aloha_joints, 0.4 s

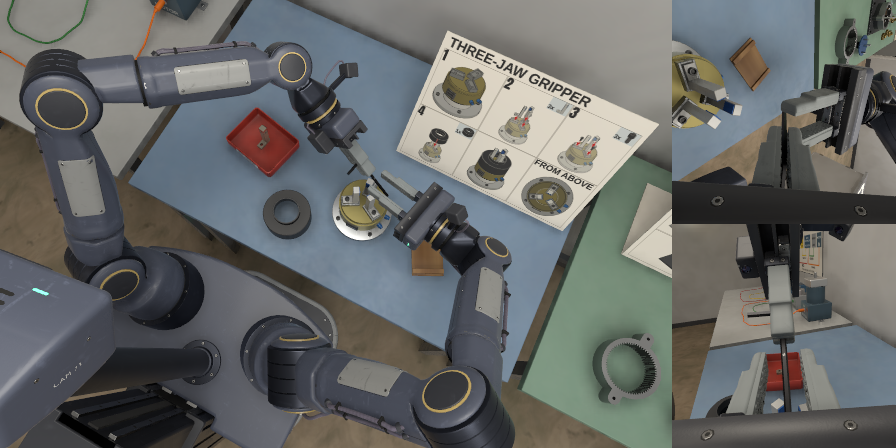R joints 59 20 38 112 55 75 50, 415 -180 1119, 23 97 -8, 97 -23 1, 28. L joints -17 35 22 83 20 57 12, 424 -143 1138, -17 -74 -65, -16 -63 76, 4. Torso joints 520. Base. Camera 120 -241 1915, 23 12 -96, 46 -89 0
[-0.294, 0.618, 0.377, 1.452, 0.352, 0.996, 0.208, 0.04, 1.037, 0.355, 0.666, 1.951, 0.966, 1.309, 0.875, 0.25, 0.520, 0.000, 0.000, 0.000]

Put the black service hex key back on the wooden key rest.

[-0.294, 0.618, 0.377, 1.452, 0.352, 0.996, 0.208, 0.00, 1.035, 0.355, 0.667, 1.951, 0.967, 1.309, 0.877, 0.03, 0.520, 0.000, 0.000, 0.000]
